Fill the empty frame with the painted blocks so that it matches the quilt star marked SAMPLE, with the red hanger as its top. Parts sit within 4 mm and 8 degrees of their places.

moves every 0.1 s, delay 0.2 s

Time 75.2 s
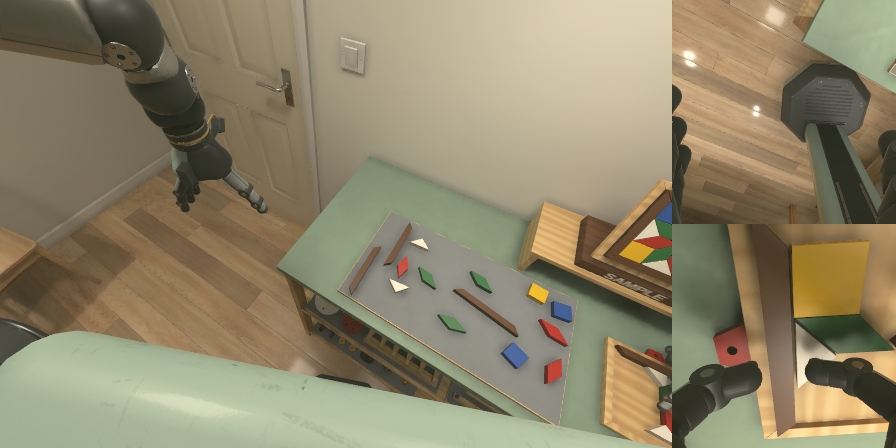C554 R685673274494600500450497414028t500476629i523590638m500522631r477595636e641560233 L441603339499600499599501483126t500576645i523426647m500426647r477426647e387499298

R458491499501468499500i500505497
R451493499501466499500i500503498r500501499
R449496499501466499500
R448499499501466499500i500501499
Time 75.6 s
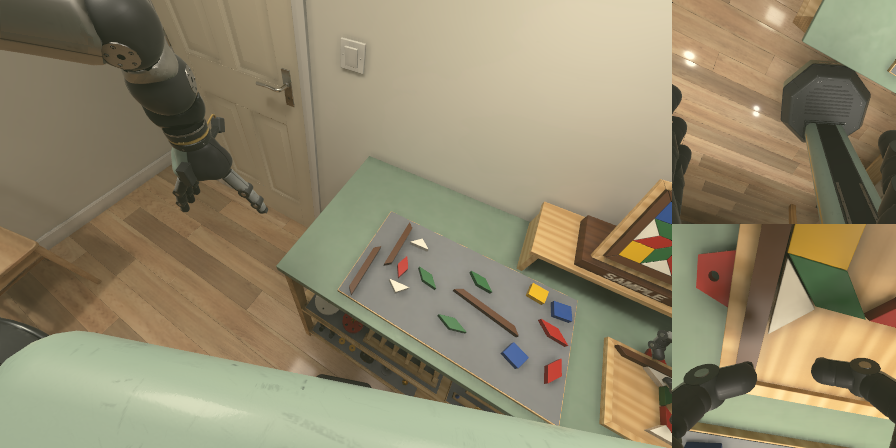C554 R672669274496600498485498401033t500474629i523601631m500525631r477602630e642555223 L441603339499600499599501483126t500576645i523426647m500426647r477426647e387499298

R449500498501466500500
R448500498501466500500
R448499499501466500500
R449499499501467500500
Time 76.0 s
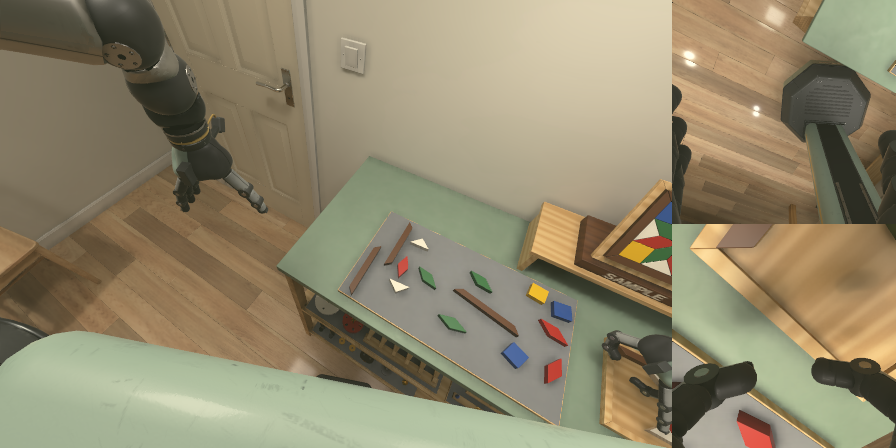C554 R651668274499600498536499407033t500474629i523602629m500525631r477602630e641552217 L441603339499600499599501483126t500576645i523426647m500426647r477426647e387499298

R455499499501467500500
R462500498501469500500
R474500498501477500500
R485499499501486501500
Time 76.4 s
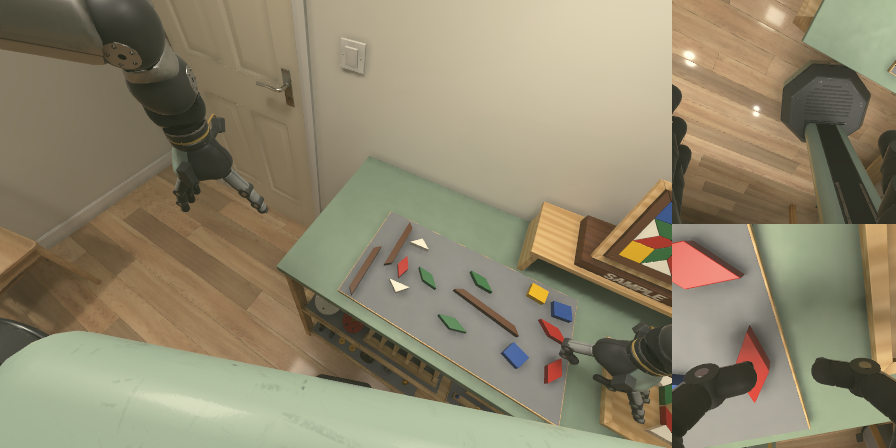C554 R630668274500600499577500436033t500474629i523603629m500525631r477602629e641552216 L441603339499600499599501483126t500576645i523426647m500426647r477426647e387499298

R493499499500494501500
hold
R499499499500500500500
hold
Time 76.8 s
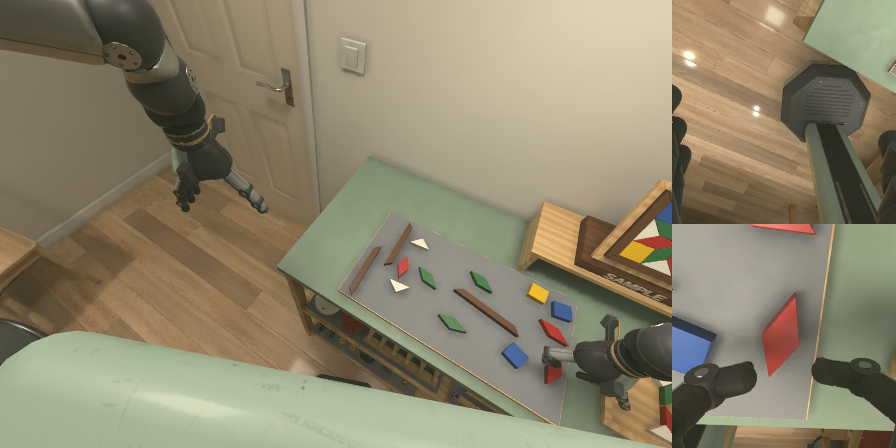C554 R622668274499600500590501456033t500474629i523603629m500525631r477602629e641552217 L441603339499600499599501483126t500576645i523426647m500426647r477426647e387499298

R499501500
R500507501
R500514501500499499500
R500516501
R500515500
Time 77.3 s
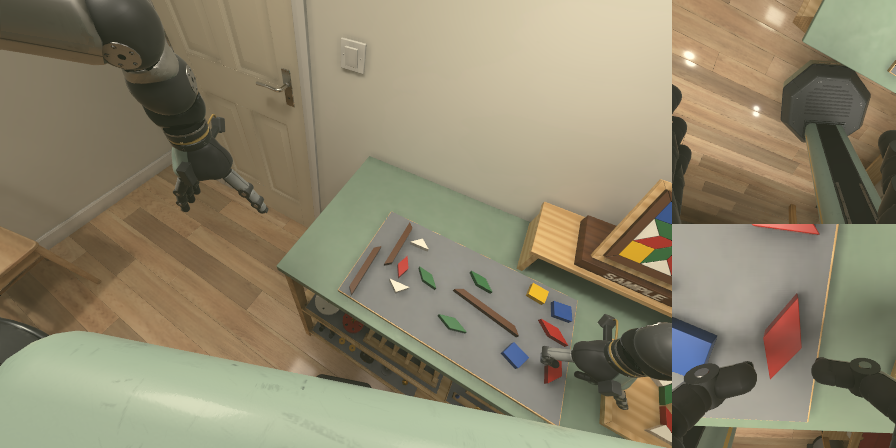C554 R622670274499600500590501456033t500474629i523603629m500525631r477602629e641553218 L441603339499600499599500483126t500576645i523426647m500426647r477426647e387499298

R500511499
R499506499
R499502499
hold
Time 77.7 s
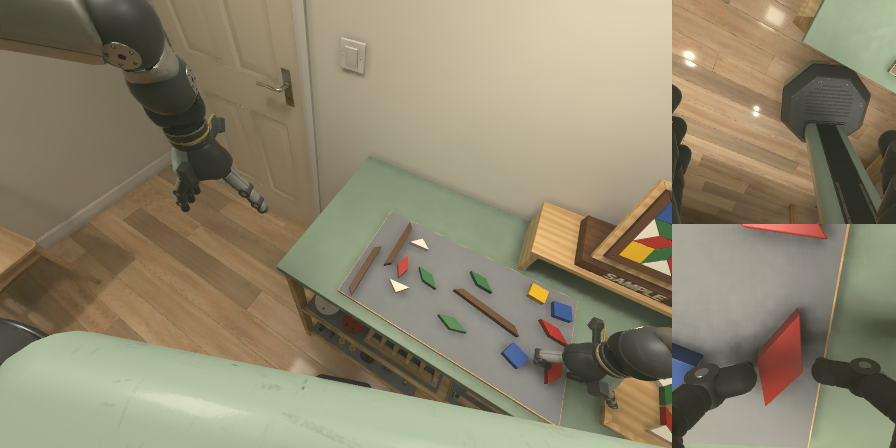C554 R623676274500600500590500457033t500474629i523603629m500525631r477602629e642555221 L441603339499600499599501483126t500576645i523426647m500426647r477426647e387499298

hold
Rt500502500m500498500
Rt500505500m500495500
hold
Rm500495500
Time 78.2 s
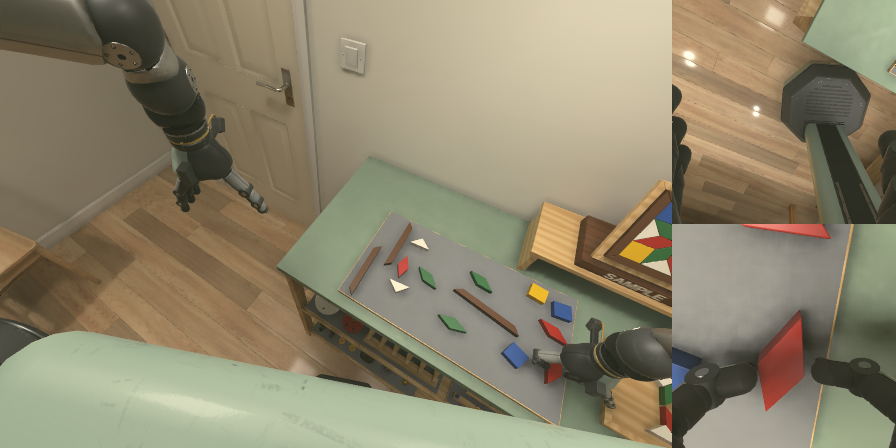C554 R623677274500600500590500457031t500475629i523603629m500524631r477602629e642555222 L441603339499600499599500483126t500576645i523426647m500426647r477426647e387499298

Rt500503500m500495500
Rt500498500m500499500
Rt500500499i500498502m500497498r500498501
Rt500501498i500495505m500495497r500494505
Ri500494505m500496498r500494505
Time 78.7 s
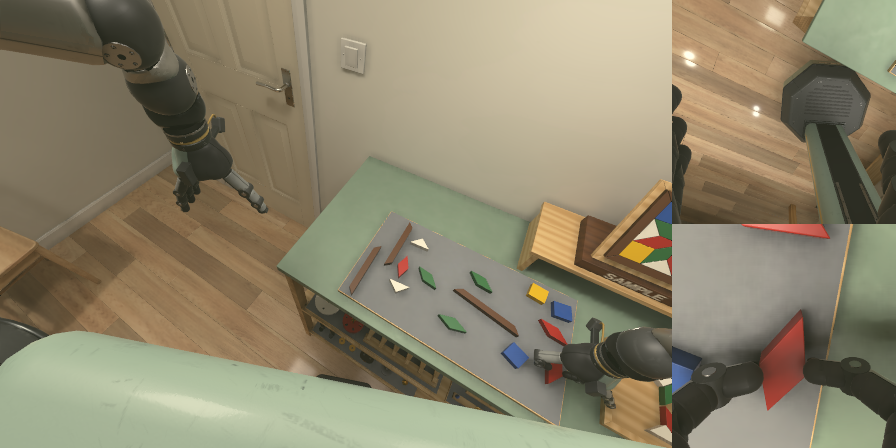C554 R623677274500600500590500457024t500478629i523603629m500519631r477602630e642555221 L441603339499600499599500483126t500576645i523426647m500426647r477426647e387499298

R499495499t500503499i500493505m500496499r500494505
R499491499i500494505r500494505
R499487499t500504499i500493505r500493505
R500485500i500493504m500495499r500493504
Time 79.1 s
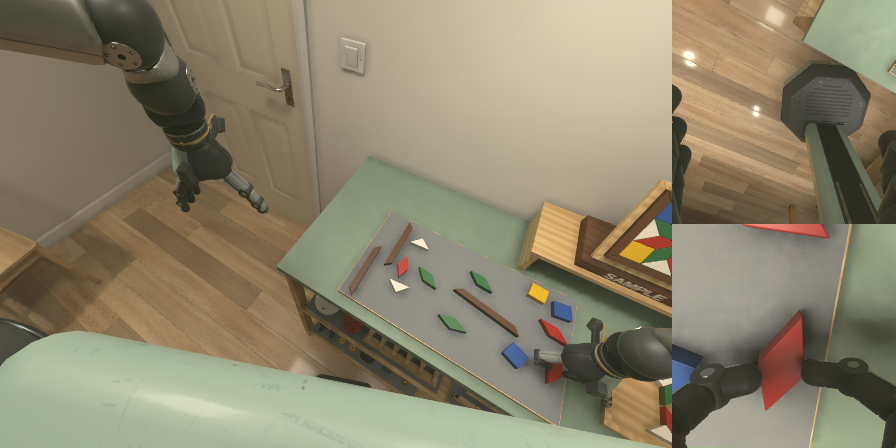C554 R623676274500600500590500457023t500477628i523595635m500518630r477595635e642555221 L441603339499600499599501483126t500576645i523426647m500426647r477426647e387499298

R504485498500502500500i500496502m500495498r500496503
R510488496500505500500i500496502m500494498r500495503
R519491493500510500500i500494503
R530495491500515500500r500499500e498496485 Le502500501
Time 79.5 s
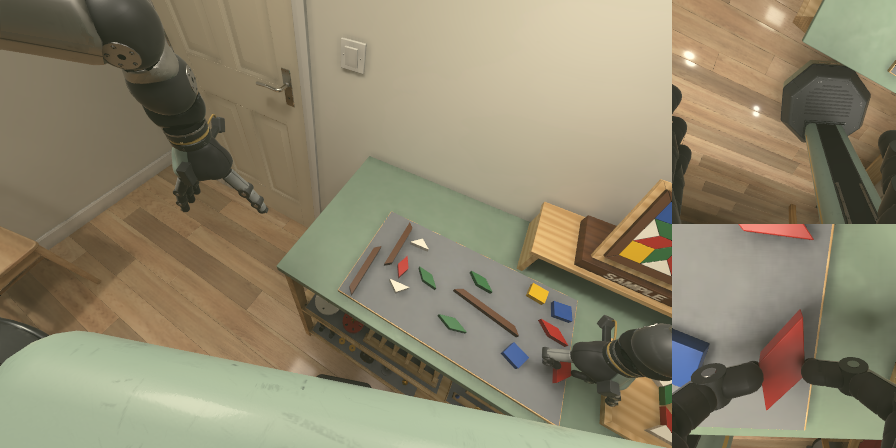C554 R624670274500600500589500455023t500478629i523588640m500518631r477589640e641553218 L441603339499600499599500483126t500576645i523426647m500426647r477426647e387499298

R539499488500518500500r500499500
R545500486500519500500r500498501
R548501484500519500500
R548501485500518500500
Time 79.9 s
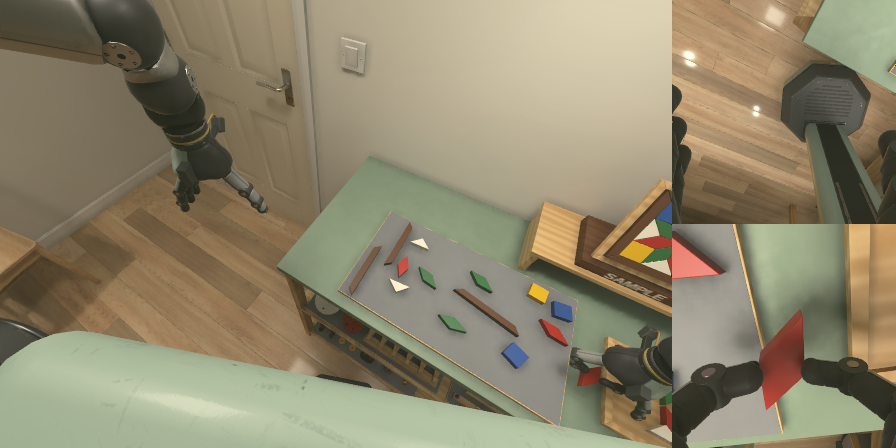C554 R638669270500600500577500436023t500478629i523583642m500518631r477585641e640551212 L441602339499600499599501483126t500576645i523426647m500426647r477426647e387498298

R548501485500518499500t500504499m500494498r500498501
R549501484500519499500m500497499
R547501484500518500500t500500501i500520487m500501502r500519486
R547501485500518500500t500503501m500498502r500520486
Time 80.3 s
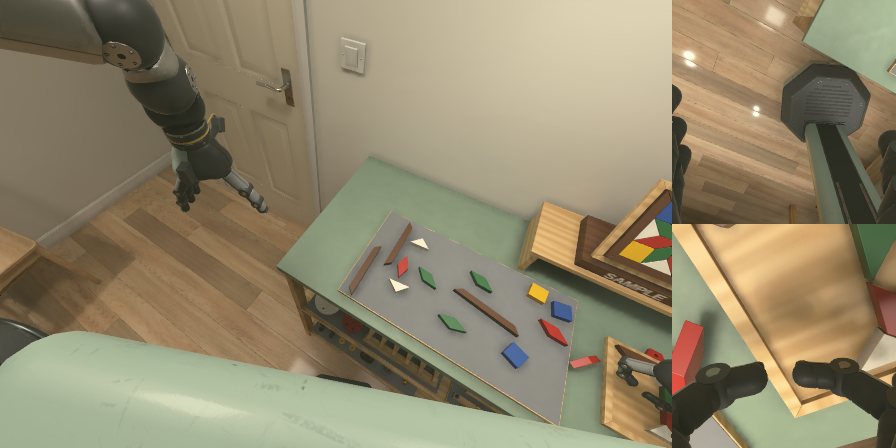C554 R659670263500600500556500417014t500481628i523583642m500512629r477583643e640549210 L441602339499600499599500483126t500576645i523426647m500426647r477426647e387498298

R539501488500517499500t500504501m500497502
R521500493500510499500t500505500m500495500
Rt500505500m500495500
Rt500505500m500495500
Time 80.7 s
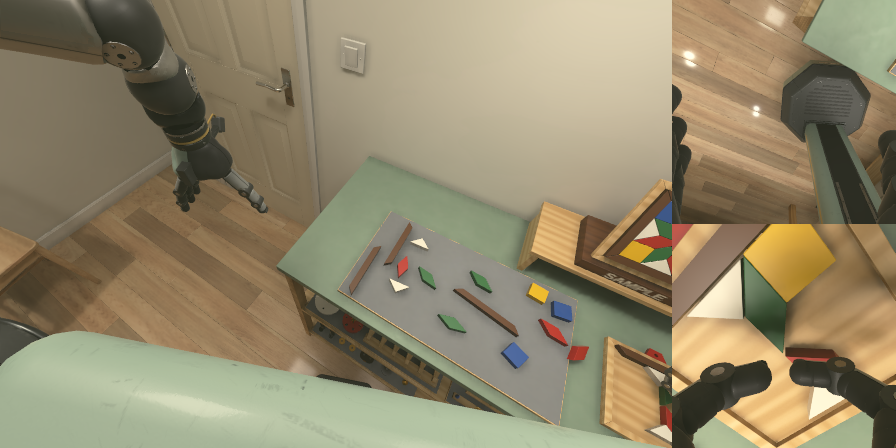C554 R677670258500600500533500406009t500484629i523601630m500510631r477602630e640551213 L441602339499600499599501483126t500576645i523426647m500426647r477426647e387498298

R498498499500500500500t500501500m500504500
R499496500500504499500t500496500m500509500
R497493501500509499500t500491500m500512500
R494491503499519498500t500489500m500512500
